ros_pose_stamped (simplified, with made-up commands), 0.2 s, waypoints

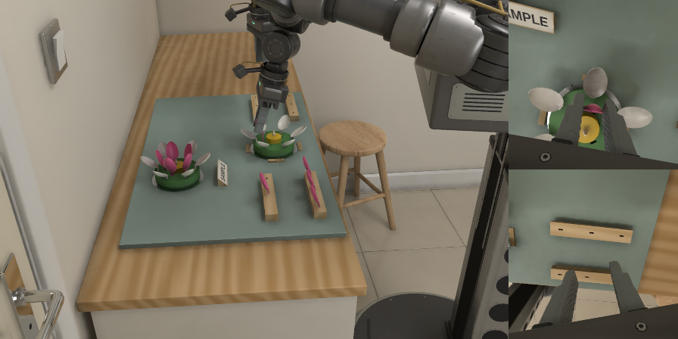R 526 -280 164, 0 0 -100, 53 -85 0, 38. L 502 -44 80, 27 7 -96, 22 -98 -1, 23. Base. Camera 299 1152 679, 15 -84 -51, -99 -16 -3
right_pose: {position: {x: 0.5255, y: -0.2803, z: 0.1637}, orientation: {x: 0.962, y: 0.273, z: -0.001, w: 0.000}}
right_gripper: {position: 0.0383}
left_pose: {position: {x: 0.5023, y: -0.0444, z: 0.0797}, orientation: {x: -0.984, y: -0.107, z: -0.139, w: 0.020}}
left_gripper: {position: 0.0226}
base: {forward: 0.0000, left: 0.0000, turn_left: 0.000}

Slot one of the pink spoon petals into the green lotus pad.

right_pose: {position: {x: 0.5256, y: -0.2802, z: 0.1637}, orientation: {x: 0.962, y: 0.273, z: -0.001, w: 0.000}}
left_pose: {position: {x: 0.5024, y: -0.0445, z: 0.0735}, orientation: {x: -0.984, y: -0.107, z: -0.139, w: 0.020}}
left_gripper: {position: 0.0199}
